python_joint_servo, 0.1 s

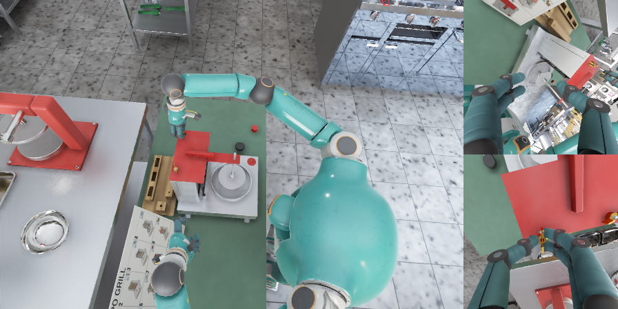R joints 102 45 -64 59 93 -102 -59, 596 -173 348, -1 5 -100, -11 99 5, 4, tips 0 -12 144, 12 10 146, -12 9 146. L joints 53 63 -14 120 -80 83 12, 421 150 335, 14 -62 -77, 63 -54 55, 51, tips 0 34 146, 12 -33 147, -12 -33 147. Torso joints 468. Base. Camera 273 290 1174, 12 -47 -88, -94 -34 5
right.servo_j([1.789, 0.783, -1.109, 1.028, 1.627, -1.784, -1.027])
right.gripper.move(0.004)
right.move_thumb(0.000, -0.012, 0.144)
right.move_index(0.012, 0.010, 0.146)
right.move_middle(-0.012, 0.009, 0.146)
left.servo_j([0.918, 1.108, -0.244, 2.089, -1.393, 1.453, 0.204])
left.gripper.move(0.051)
left.move_thumb(0.000, 0.034, 0.146)
left.move_index(0.012, -0.033, 0.147)
left.move_middle(-0.012, -0.033, 0.147)
torso.move(0.468)
base.move(0.000, 0.000, 0.000)

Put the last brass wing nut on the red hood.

right.servo_j([1.784, 0.782, -1.110, 1.028, 1.625, -1.780, -1.028])
right.gripper.move(0.000)
right.move_thumb(0.000, 0.010, 0.133)
right.move_index(0.012, -0.007, 0.138)
right.move_middle(-0.012, -0.006, 0.139)
left.servo_j([0.919, 1.108, -0.245, 2.088, -1.393, 1.453, 0.204])
left.gripper.move(0.050)
left.move_thumb(0.000, 0.034, 0.145)
left.move_index(0.012, -0.034, 0.147)
